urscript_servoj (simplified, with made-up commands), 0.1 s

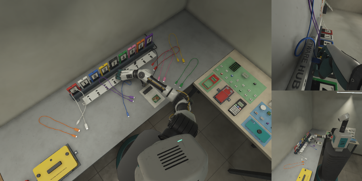R joints 2 39 89 92 -32 -123, 547 -390 50, 86 -20 -47, 30 95 13, 16, tips 17 25 107, 17 68 107, 7 44 73, -10 40 62, -21 39 59. Torso joints 423. Base. Camera 104 18 1143, 22 -31 -93, -81 -59 1
servoj([0.0424, 0.6791, 1.5499, 1.6038, -0.5502, -2.1422])
rq_move(213)
set_thumb([0.017, 0.025, 0.107])
set_index([0.017, 0.068, 0.107])
set_middle([0.007, 0.044, 0.073])
set_ring([-0.010, 0.040, 0.062])
set_little([-0.021, 0.039, 0.059])
set_torso([0.423])
set_base([0.000, 0.000, 0.0000])

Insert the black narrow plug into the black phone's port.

servoj([0.0251, 0.6889, 1.5722, 1.6018, -0.5390, -2.1280])
rq_move(210)
set_thumb([0.017, 0.025, 0.106])
set_index([0.017, 0.069, 0.108])
set_middle([0.007, 0.044, 0.074])
set_ring([-0.010, 0.040, 0.063])
set_base([0.000, 0.000, -0.0003])
